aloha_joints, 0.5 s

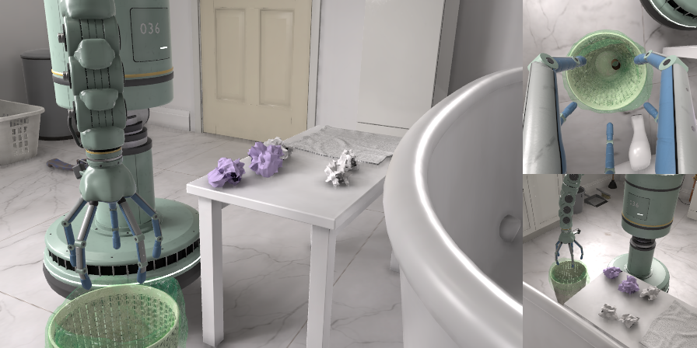R joints 58 37 -6 13 -11 6 -64, 323 -333 391, 0 0 -100, 89 45 1, 141, tips 0 -76 191, 74 -24 191, 46 63 192, -45 62 192, -72 -23 192. Torso joints 65. Camera 985 -906 856, -49 81 -32, 85 52 1
[1.014, 0.646, -0.097, 0.221, -0.197, 0.110, -1.117, 0.77, 0.000, -0.076, 0.191, 0.074, -0.024, 0.191, 0.046, 0.063, 0.192, -0.045, 0.062, 0.192, -0.072, -0.023, 0.192, 0.065]

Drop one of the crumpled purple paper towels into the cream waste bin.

[1.021, 0.595, -0.120, 0.275, -0.172, 0.089, -1.104, 0.71, 0.000, -0.072, 0.191, 0.068, -0.023, 0.192, 0.042, 0.058, 0.192, -0.042, 0.058, 0.192, -0.068, -0.022, 0.192, 0.065]
